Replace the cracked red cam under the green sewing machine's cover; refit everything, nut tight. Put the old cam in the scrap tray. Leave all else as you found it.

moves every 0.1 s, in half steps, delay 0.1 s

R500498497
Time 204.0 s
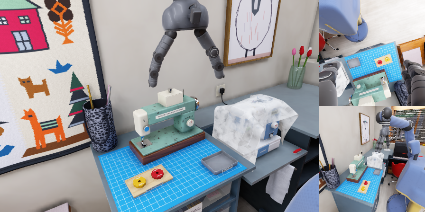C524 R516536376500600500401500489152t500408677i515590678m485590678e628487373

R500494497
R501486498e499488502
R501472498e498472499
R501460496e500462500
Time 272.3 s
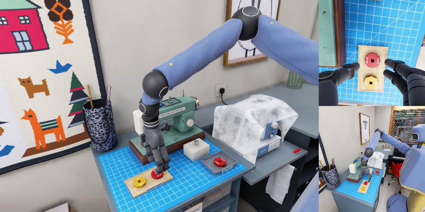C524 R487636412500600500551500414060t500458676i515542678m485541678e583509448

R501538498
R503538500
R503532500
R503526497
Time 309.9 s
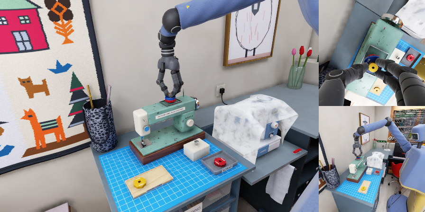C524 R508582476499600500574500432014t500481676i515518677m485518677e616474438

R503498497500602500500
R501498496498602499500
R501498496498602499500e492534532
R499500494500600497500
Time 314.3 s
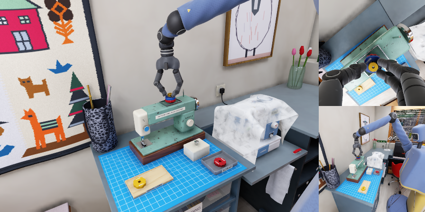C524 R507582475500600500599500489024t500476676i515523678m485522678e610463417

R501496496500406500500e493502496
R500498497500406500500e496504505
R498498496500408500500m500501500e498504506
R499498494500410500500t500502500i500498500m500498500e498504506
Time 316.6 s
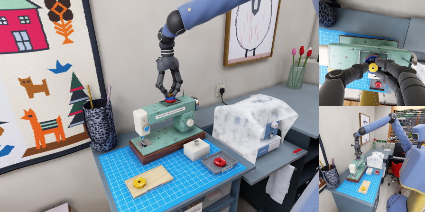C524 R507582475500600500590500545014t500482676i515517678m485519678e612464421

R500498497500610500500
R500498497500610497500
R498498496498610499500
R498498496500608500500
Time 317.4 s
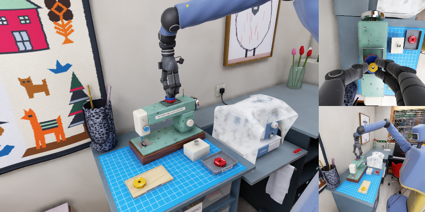C524 R508582476500600500536500407014t500481676i515517677m485518677e617477442

R499498494498604499500
R501500496498604499500e496534530
R499500494500600500500
R499500494501600498500
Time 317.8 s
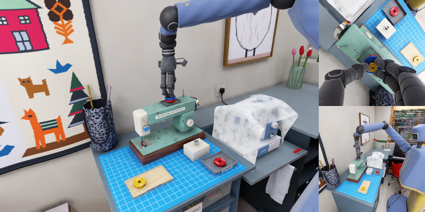C524 R508582476499600500459500409014t500481676i515516677m485517677e618484450

R499500494498600499500
R498500496498598499500e494532526
R498500496498596499500
R498500493500596500500
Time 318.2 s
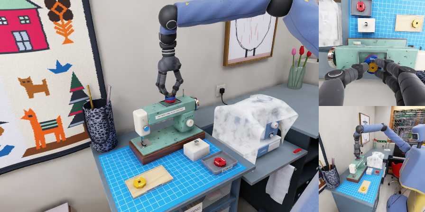C524 R509582475500600500408500462014t500480676i515516677m485517677e618490456

R498500496500596500500e496524517
R498500496500596500500e495512506
R497500495500596500500e495508503
R497500495500594500500e495508503
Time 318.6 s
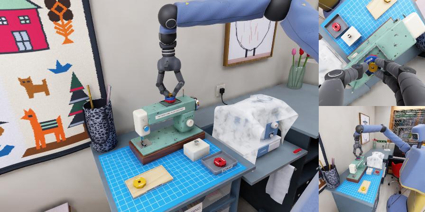C524 R509582475500600500406500533014t500481676i515516677m485517677e618494459

R498500496500576500500t500505498i500497499m500496499e496504502
R498500496500542500500t500499500i500499500m500499500e497496497
R498500496500516500500t500498500i500502500m500502500
Rt500498500i500503500m500503500
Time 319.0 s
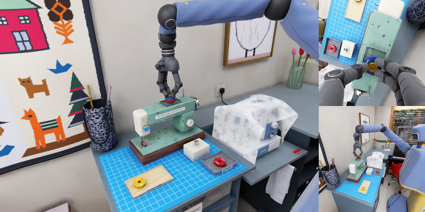C524 R508582475500600500430500571015t500479676i515516678m485518678e617493458

Rt500497500i500505500m500504500
Rt500497500
Rt500497500m500503500
R500500497500490500500t500499500m500503500e498494493
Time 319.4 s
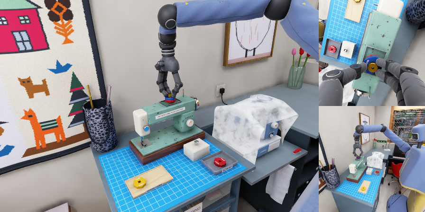C524 R508582475500600500430500572021t500476676i515520677m485520677e617493458

R500500497500454500500i500502500e499478479
R500498497500418500500t500501500m500503501
R501498498500404500500i500502501e498476477
R500498500500402500500i500501500
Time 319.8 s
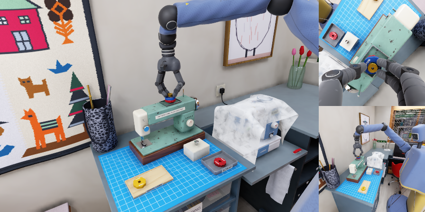C524 R508582475500600500407500536023t500476676i515522677m485522677e618489454

R500498500500402500500e496476473
R498498499500402500500i500499500m500501500
R497498497502400501500e494474472
R497498497502400501500
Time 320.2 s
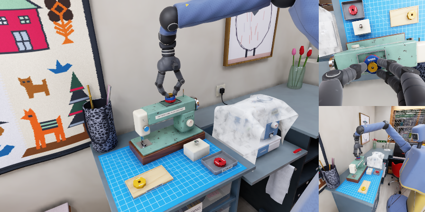C524 R508582475500600500408500462023t500476676i515522677m485522677e617483448

R498498499500398500500m500501501e491474467
R498498499500398500500i500501500
R497498497500398500500e489474463
R497498497500394500500m500500501
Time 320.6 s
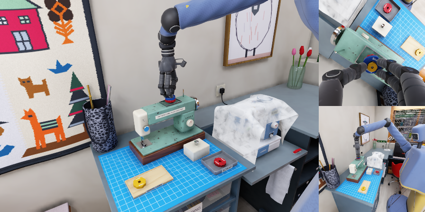C524 R508582476500600500462500407023t500476676i515522677m485523678e616476440

R497498497502392501500
R497498497500392503500e489476460
R498498496500392500500m500501500
R498498496502394501500
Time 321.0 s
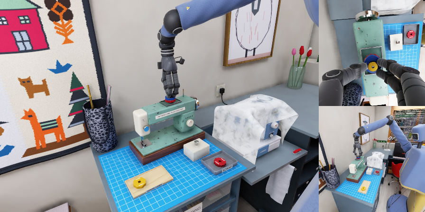C524 R508582476500600500543500410023t500476676i515522677m485522678e614469431

R497496495502392501500
R498496496500392500500m500501500
R498496496500396500500t500499500
R499498494500402503500i500501500m500501500
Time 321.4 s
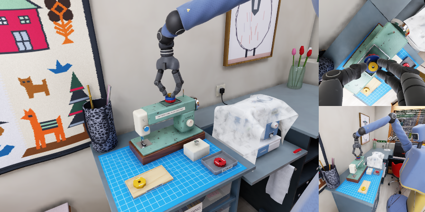C524 R507582475501600500596499471023t500476676i515522677m485523678e610464420

R499498494500406503500
R501496496500406500500t500499501i500501501e490500490
R501496496500406500500i500501501e496504505
R500500497499408502500m500501500e499504507
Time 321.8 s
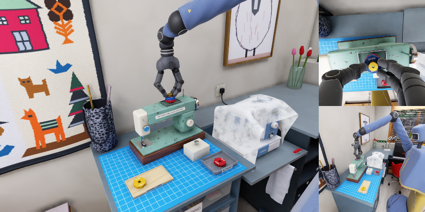C524 R507582475500600500590500544026t500475676i515523678m485523678e608462414

R500498497500408500500e496504505
R501498496500406500500e496504505
R499498494500406500500e498504506
R501498496500416500500t500506500i500494500m500496501e499504507
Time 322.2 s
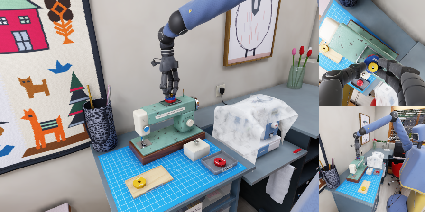C524 R508582475500600500539500592027t500475677i515524678m485524678e609462414

R500498497500446500500e500506510
R500498497500476500500t500506500i500494500m500495500
Rt500506500i500494500m500494500
Rt500501500i500498500m500499500
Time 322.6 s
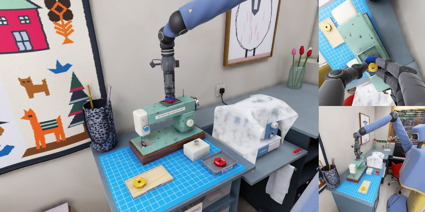C524 R508582475500600500504500600017t500480677i515519679m485521679e609462414

Rt500508497i500494498m500494498
Rt500515493i500488495m500488495
Rt500520490i500484493m500484493
hold
R498498499500528500500t500519492m500485495
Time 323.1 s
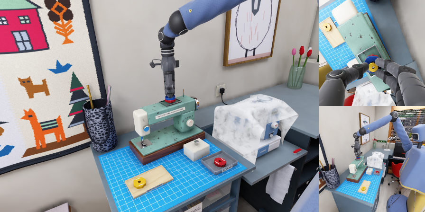C524 R508582474500600500505500600013t500482676i515517678m485518678e609462414

R497496497500574500500t500519492i500485494
R497496497500600500500m500486495
R498498499500608500500
R498498499501608498500
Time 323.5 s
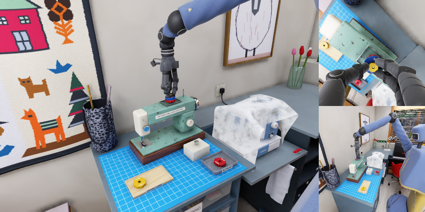C524 R508582475500600500550500587013t500482676i515517678m485518678e612464420

R498498499501608498500
R497498497500608500500
R500498497500608500500
R500498497498608499500
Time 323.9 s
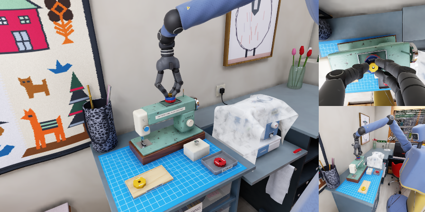C524 R507582475499600500598501521013t500482676i515517678m485518678e615469431

R500498497498608499500
R500498497500606497500
R499498494500604497500
R499498494501604498500
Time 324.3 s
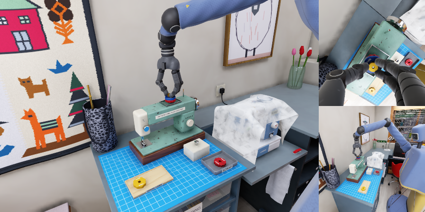C524 R508582476500600500582500442013t500482676i515517678m485518678e616476441

R499500494500602500500e496534533
R499500494498600499500
R499500494498598499500
R499500494498598499500
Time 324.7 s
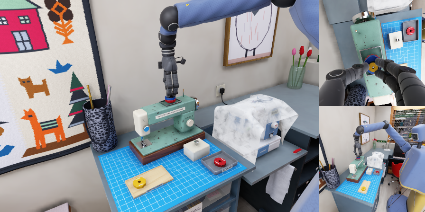C524 R508582476500600500516500401013t500482676i515517678m485518678e618483449

R498500493498598499500e493530525
R498500493498598499500
R498500493500598500500
R498500493500596500500e494530523
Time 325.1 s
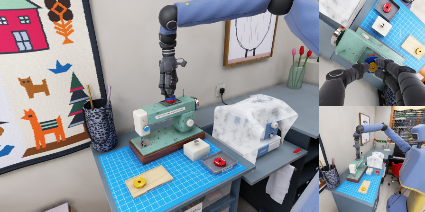C524 R509582476500600500443500418013t500482676i515516678m485518678e618489455

R498500493498596499500
R495500493498596499500e493520512
R495500496500594500500e493508505
R495500496500594500500e496506502
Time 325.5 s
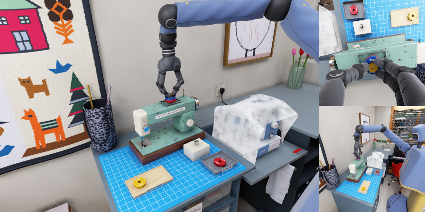C524 R509582475500600500402500478012t500482676i515514677m485519678e618494459

R497500497500594500500i500490496m500483494e496506502
R496502499500594500500e496504502
R497502500500592500500e496504502
R499502502500564500500i500496498m500480493e497500497
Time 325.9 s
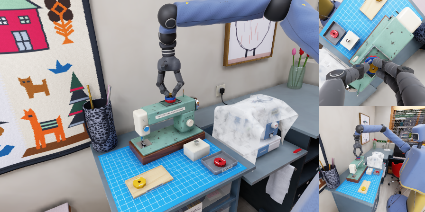C524 R508582474500600500412500548010t500483676i515510676m485521678e617494459

R500502503500530500500i500499499m500479492
Re497498497
Rt500518492i500502501
hold
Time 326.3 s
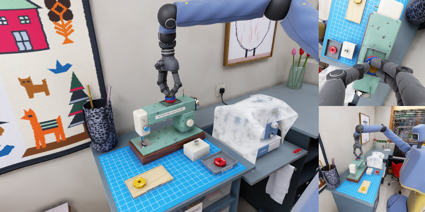C524 R508582474500600499430500572008t500483676i515507674m485521679e618493458

R500504503
Rt500514494m500482493
Rt500506498i500501501m500493498
Rt500499500i500501500m500501500
Rt500498500i500502500m500502500
Rt500497500i500504501m500503500
Rt500497500i500506501m500504500
Rt500493500i500516504m500507500
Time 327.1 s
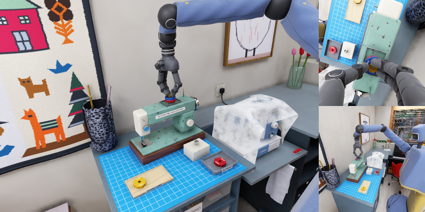C524 R508582474500600499431500572012t500480676i515507673m485523679e618493458

Rt500493500i500521505
Rt500495500i500524506m500506499
Ri500519504
R498500496i500503501m500503500
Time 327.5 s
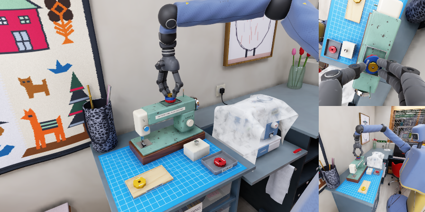C524 R509582475500600500431500572031t500473676i515525677m485528678e618493458

R497486495i500498500m500501500e493484484
R497470495t500494500i500500499m500503500e492464465
R502464491502488501500t500486500i500511499m500511500e497454459
R509472486502476501500t500478500i500520500m500519500e507454459
